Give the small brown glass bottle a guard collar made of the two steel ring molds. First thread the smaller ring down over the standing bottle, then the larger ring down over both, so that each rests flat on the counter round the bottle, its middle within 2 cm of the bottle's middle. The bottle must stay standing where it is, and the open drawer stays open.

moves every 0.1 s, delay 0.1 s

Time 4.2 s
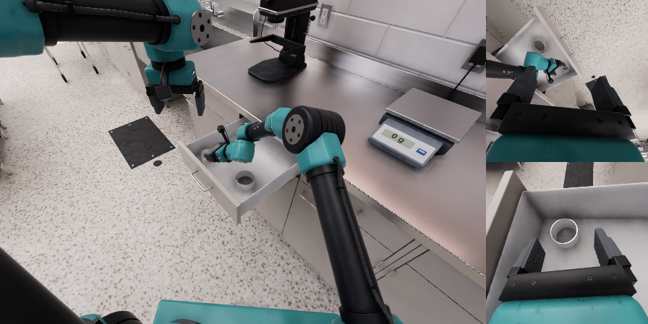C548 R467673423433550554563500578085 L461578363500600500400500506094

hold
hold
hold
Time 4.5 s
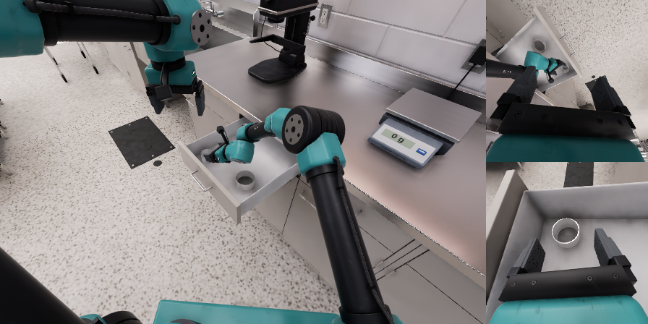C548 R467673423433550554563500578085 L461578363500600500400500506094

R494506503
R488512506
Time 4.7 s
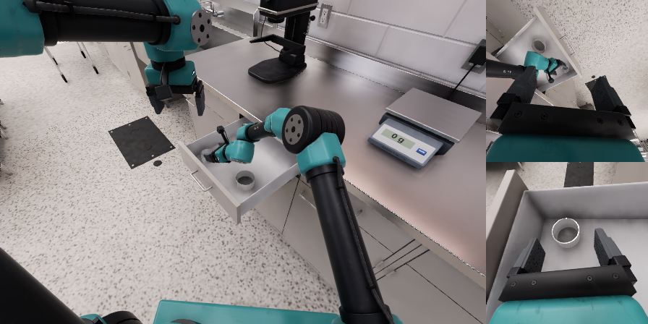C548 R467673423432550554563500578085 L461578363500600500400500506094

R484517508
R484517509
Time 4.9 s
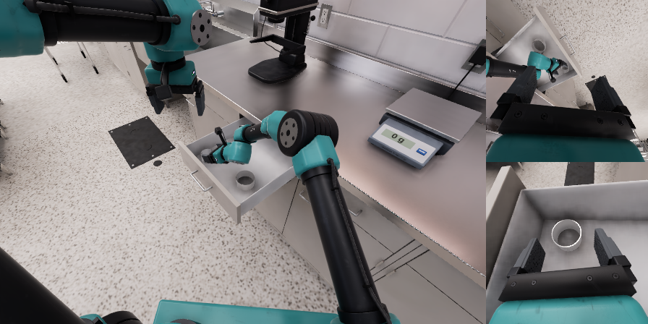C548 R462677425432550554563500578085 L461578363500600500400500506094

R485517509
R488515510
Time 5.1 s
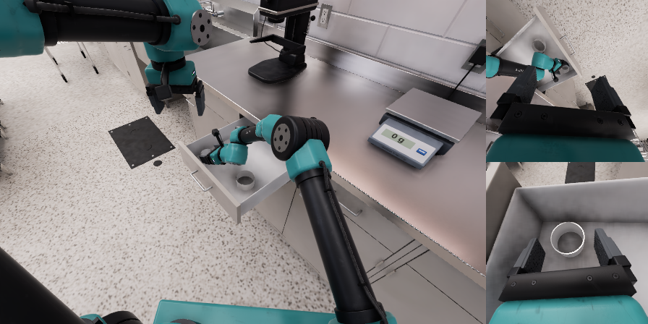C548 R460680427432550554563500578085 L461578363500600500400500506094

R490513509
R492510506
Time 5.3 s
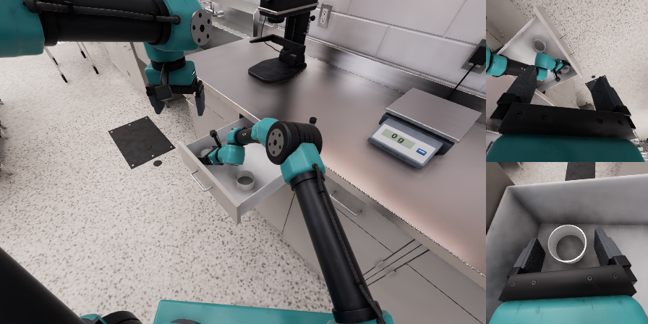C548 R457683429432550554563500578085 L461578363500600500400500506094

R496505503
hold
